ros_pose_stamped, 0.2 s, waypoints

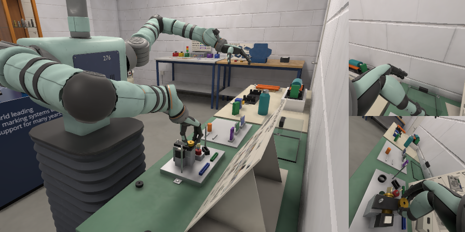R 370 113 108, -2 -1 -100, 53 85 -2, 18, tips 12 25 104, 21 56 105, 5 56 106. L 409 513 340, 49 -59 -64, -77 -64 0, 81, tips 13 9 104, 18 -86 105, 4 -88 105. Base. Camera 682 -500 469, -49 80 -36, 86 52 -2
right_pose: {position: {x: 0.3696, y: 0.1127, z: 0.1084}, orientation: {x: -0.276, y: -0.961, z: 0.009, w: 0.009}}
right_gripper: {position: 0.0183}
right_thumb: {thumb_x: 0.0121, thumb_y: 0.0250, thumb_z: 0.1039}
right_index: {index_x: 0.0207, index_y: 0.0560, index_z: 0.1053}
right_middle: {middle_x: 0.0051, middle_y: 0.0558, middle_z: 0.1056}
left_pose: {position: {x: 0.4095, y: 0.5129, z: 0.3398}, orientation: {x: 0.820, y: -0.385, z: 0.383, w: 0.180}}
left_gripper: {position: 0.0806}
left_thumb: {thumb_x: 0.0130, thumb_y: 0.0086, thumb_z: 0.1035}
left_index: {index_x: 0.0179, index_y: -0.0859, index_z: 0.1053}
left_middle: {middle_x: 0.0036, middle_y: -0.0877, middle_z: 0.1052}
base: {forward: 0.0000, left: 0.0000, turn_left: 0.000}

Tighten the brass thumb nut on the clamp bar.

right_pose: {position: {x: 0.3673, y: 0.1139, z: 0.1089}, orientation: {x: -0.484, y: -0.875, z: 0.005, w: 0.007}}
right_gripper: {position: 0.0033}
right_thumb: {thumb_x: 0.0149, thumb_y: 0.0343, thumb_z: 0.1012}
right_index: {index_x: 0.0191, index_y: 0.0490, index_z: 0.1040}
right_middle: {middle_x: 0.0050, middle_y: 0.0479, middle_z: 0.1027}
left_pose: {position: {x: 0.4079, y: 0.5125, z: 0.3405}, orientation: {x: 0.820, y: -0.386, z: 0.384, w: 0.179}}
left_thumb: {thumb_x: 0.0129, thumb_y: 0.0086, thumb_z: 0.1035}
left_index: {index_x: 0.0179, index_y: -0.0875, index_z: 0.1054}
left_middle: {middle_x: 0.0037, middle_y: -0.0873, middle_z: 0.1051}
base: {forward: 0.0001, left: -0.0001, turn_left: 0.000}
